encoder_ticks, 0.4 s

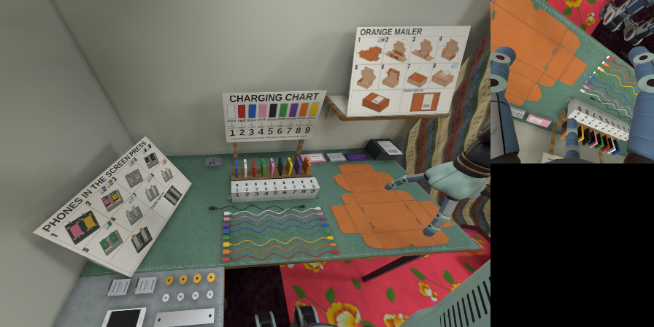R joints 52 5 107 8 62 -145, 259 -318 267, 0 0 -100, 0 100 0, 142, tips 0 -82 147, 71 41 147, -71 41 147. Torso joints 244. Base. Camera 55 200 695, 70 -8 -71, -12 -99 0
2638,2104,3268,2142,2757,395,142,0,-82,147,71,41,147,-71,41,147,244,0,0,2048

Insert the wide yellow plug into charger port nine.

2568,2052,3352,2137,2717,496,123,0,-70,147,60,34,147,-60,34,147,244,0,0,2048
